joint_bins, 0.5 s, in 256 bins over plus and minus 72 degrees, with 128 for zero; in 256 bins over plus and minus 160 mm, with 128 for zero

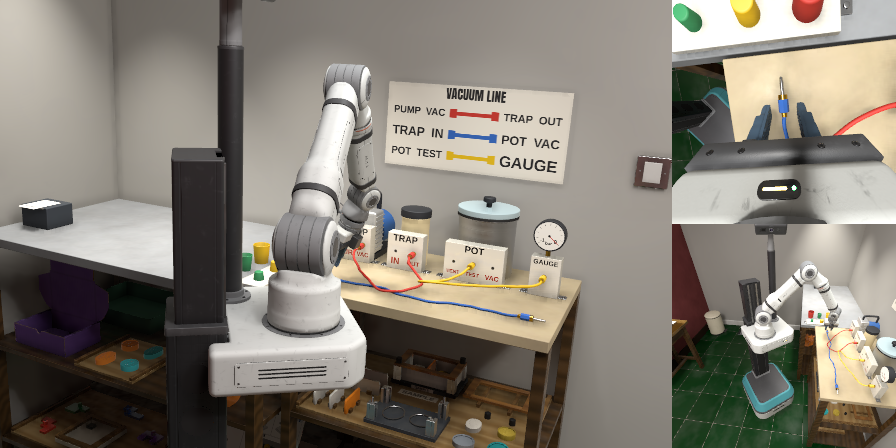R joints -63 39 108 40 35 -110, 225 514 49, -30 23 -93, 64 77 -1, 36. Torso joints 549. Base. Camera -163 -1274 636, 21 95 -25, 98 -20 4

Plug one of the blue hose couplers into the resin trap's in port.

127 135 127 135 123 120 84 128 128 128 128
